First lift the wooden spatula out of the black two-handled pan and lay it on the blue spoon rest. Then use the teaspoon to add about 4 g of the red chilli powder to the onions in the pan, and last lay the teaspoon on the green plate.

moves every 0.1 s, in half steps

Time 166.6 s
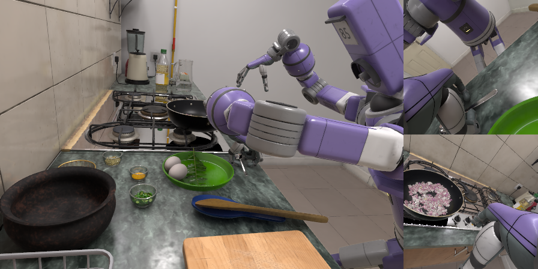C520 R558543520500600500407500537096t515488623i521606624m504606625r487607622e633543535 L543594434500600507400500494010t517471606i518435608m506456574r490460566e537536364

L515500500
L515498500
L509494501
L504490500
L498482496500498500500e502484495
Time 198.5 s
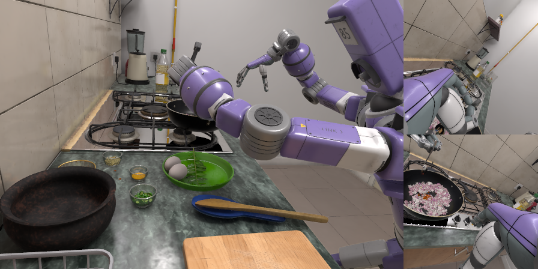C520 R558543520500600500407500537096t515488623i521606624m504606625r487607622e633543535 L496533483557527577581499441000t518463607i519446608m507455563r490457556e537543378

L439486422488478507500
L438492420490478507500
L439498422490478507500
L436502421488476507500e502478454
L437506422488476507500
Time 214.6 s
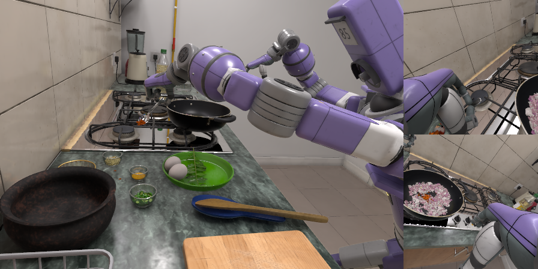C520 R558543520500600500407500537096t515488623i521606624m504606625r487607622e633543535 L468555454492593535593519469000t518463607i519446608m507455563r490457556e538528369

L428524422500480506500e498512475
L430526426502480506500
L426528423502480506500
L427530424500480506500
L429528424500480506500
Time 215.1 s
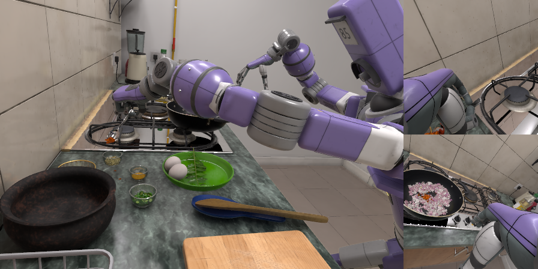C520 R558543520500600500407500537096t515488623i521606624m504606625r487607622e633543535 L448562433481592534596524487000t518463607i519446608m507455563r490457556e537533364

L434526430502482506500
L439520432506482504500
L451510447514484503500
L464502456522486501500
L475492467529488501500
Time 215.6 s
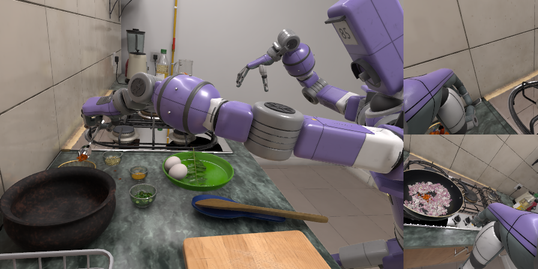C520 R558543520500600500407500537096t515488623i521606624m504606625r487607622e633543535 L435566419474589537596527502000t518463607i519446608m507455563r490457556e536538365

L483486475534488499500e499504481
L489484479536490498500
L491486478536490498500
L492490475536490498500
L491490473536492498500
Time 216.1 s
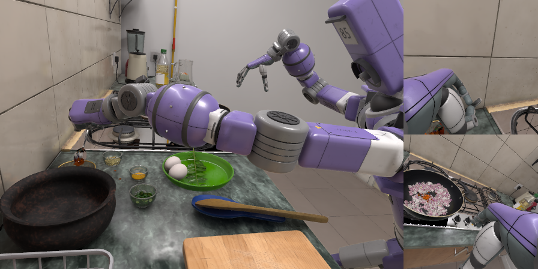C520 R558543520500600500407500537096t515488623i521606624m504606625r487607622e633543535 L430562412470572562596521521000t518463607i519446608m507455563r490457556e537541358

L492488471537492500500
L493488468537490500500
L496488469537490500500
L498490468537490500500
L498492468538490502500
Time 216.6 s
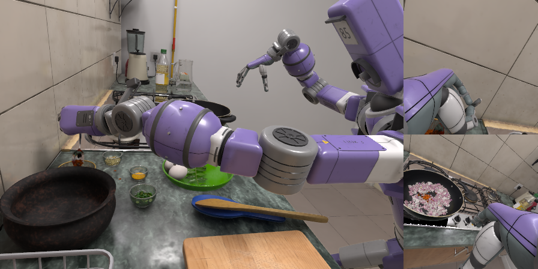C520 R558543520500600500407500537096t515488623i521606624m504606625r487607622e633543535 L428558405465548580593511534000t518463607i519446608m507455563r490457556e539546350

L497494467536490502500
L498498470531490502500e509510470
L501498476527492502500
L501498482520494500500
L500500489513496499500
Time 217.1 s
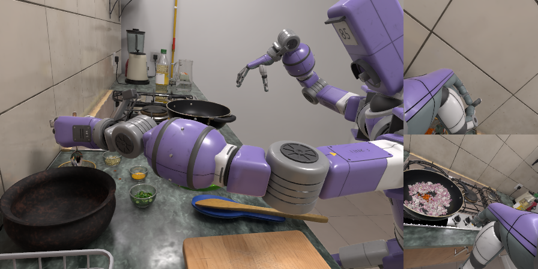C520 R558543520500600500407500537096t515488623i521606624m504606625r487607622e633543535 L428556398458526587590502543000t518463607i519446608m507455563r490457556e541549343

L500502494506498500500
hold
hold
hold
L507494506496502500500
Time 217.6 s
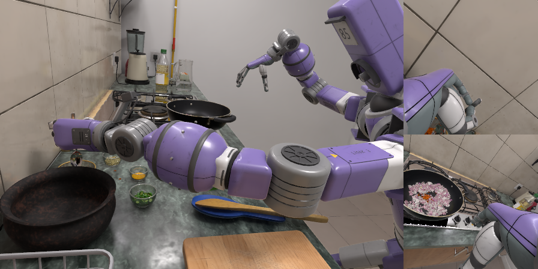C520 R558543520500600500407500537096t515488623i521606624m504606625r487607622e633543535 L428556397457523587590500545000t518463607i519446608m507455563r490457556e541550342

L515486511491504499500
L529478516483506496500
L543474521474508496500
L557476528470510495500
L568480532465512495500
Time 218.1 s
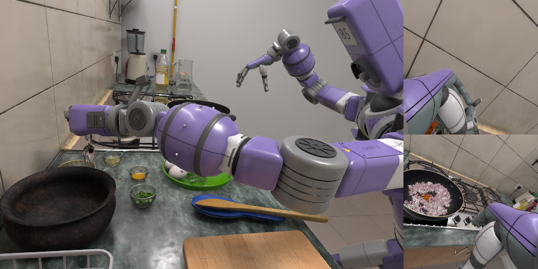C520 R558543520500600500407500537096t515488623i521606624m504606625r487607622e633543535 L437552402462539584592505539000t518463607i519446608m507455563r490457556e543544336

L575488534463512494500e514466472
L577496533463512494500e514470477
L579504532463512494500e511474480
L579512532463512494500e512476486
L579518532463514494500
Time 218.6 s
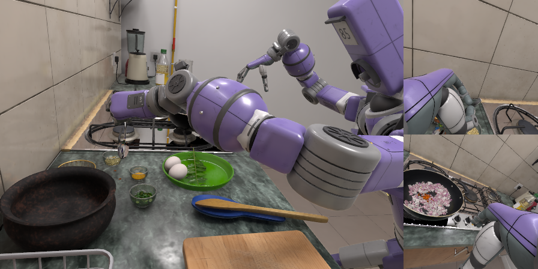C520 R558543520500600500407500537096t515488623i521606624m504606625r487607622e633543535 L458552410473567569596512526000t518463607i519446608m507455563r490457556e547536330

L580522531463514494500
L582528530462512492500
L580530529462512492500
L579534528463512494500
L583538526463514494500e495480515
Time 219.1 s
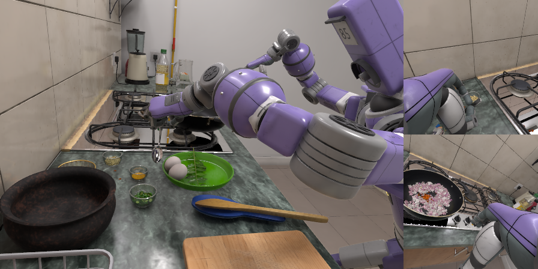C520 R558543520500600500407500537096t515488623i521606624m504606625r487607622e633543535 L479561416483588545598514512000t518463607i519446608m507455563r490457556e547533331

L583542526463512494500
L581542522465512493500
L583548521462512492500
L579550519462512492500
L579554519463512494500e484486544
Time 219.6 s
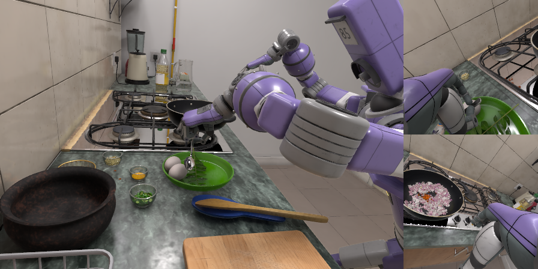C520 R558543520500600500407500537096t515488623i521606624m504606625r487607622e633543535 L501573421491599514599510497000t518463607i519446608m507455563r490457556e544529338

L573558515465512493500e483490548
L563556510469510494500e484496546
L549552508476508495500e487502540
L530538505486504497500e491504530
L516530502493502499500
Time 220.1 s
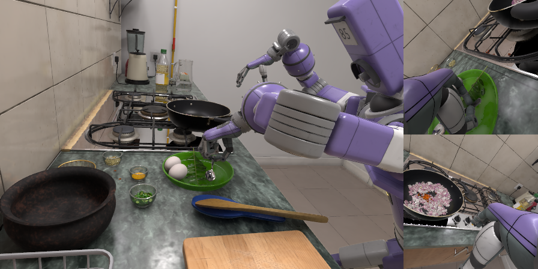C520 R558543520500600500407500537096t515488623i521606624m504606625r487607622e633543535 L516586423495600492599504487000t518463607i519446608m507455563r490457556e541528348

L507522501
L503518501499500498500
L500512500
L498508501
hold
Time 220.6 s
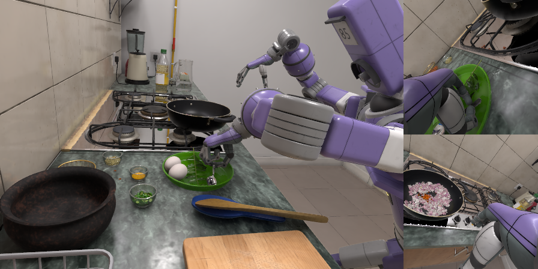C520 R558543520500600500407500537096t515488623i521606624m504606625r487607622e633543535 L517591423496599490599503487000t518463607i519446608m507455563r490457556e540530350

hold
hold
Lt500495497i500503499
Lt500499500i500501500
Lt500501500i500499500
Lt500502500i500498500
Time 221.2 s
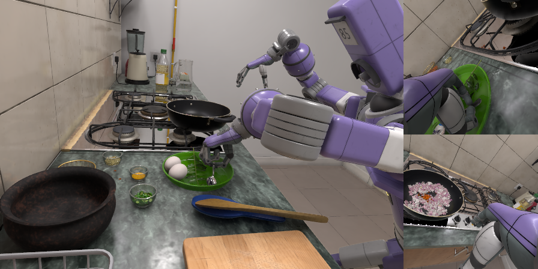C520 R558543520500600500407500537096t515488623i521606624m504606625r487607622e633543535 L517591423496599490599503487000t518464607i519446608m507455563r490457556e540530350

Lt500503500i500497500
Lt500503500i499497500
Lt500503500i499495500m500501504r500501504
Lm500502507r500502506
Lt500501499m500502507r500503507
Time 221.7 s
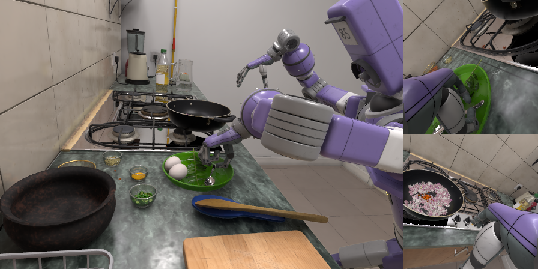C520 R558543520500600500407500537096t515488623i521606624m504606625r487607622e633543535 L517591423496599490599503487005t517468607i518440608m507456566r490458559e540530350

Lm499501507r500501505
L500498500i500499500r500501504
L500492500
L499482498m500499502
L499470498
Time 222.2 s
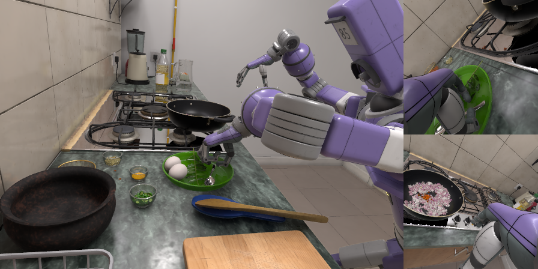C520 R558543520500600500407500537096t515488623i521606624m504606625r487607622e633543535 L517589423496599490599503487005t517468606i518438608m506457573r490460566e540529349

L500456496
L500442489e512470486
L497430484e516464480
L498422479e519464477
L497420477
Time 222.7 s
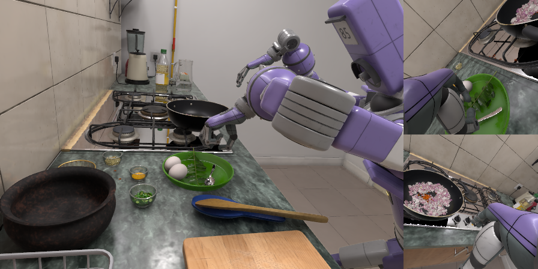C520 R558543520500600500407500537096t515488623i521606624m504606625r487607622e633543535 L517573419496599490599503487006t517468606i518438608m506456574r490460566e543522345

L497422477
L497434482
L497458488
L498476494
hold
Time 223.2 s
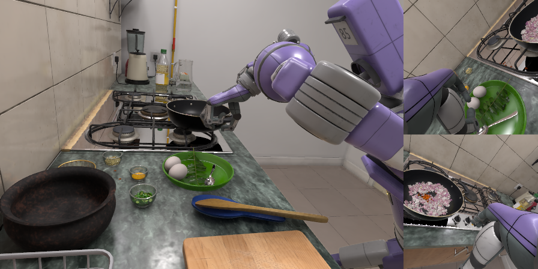C520 R558543520500600500407500537096t515488623i521606624m504606625r487607622e633543535 L516559415496599490599503487006t517468606i518438608m506456574r490460566e547517341

hold
L500500500
hold
hold
hold
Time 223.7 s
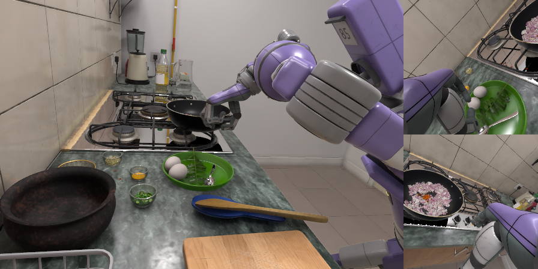C520 R558543520500600500407500537096t515488623i521606624m504606625r487607622e633543535 L516558415496599490599503487006t517468606i518438608m506456574r490460566e547517341

hold
hold
hold
hold
hold
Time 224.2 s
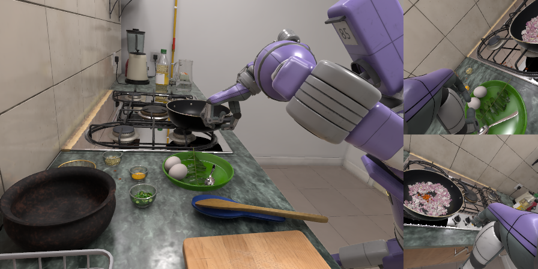C520 R558543520500600500407500537096t515488623i521606624m504606625r487607622e633543535 L516558415496599490599503487006t517468606i518438608m506456574r490460566e547517341

done
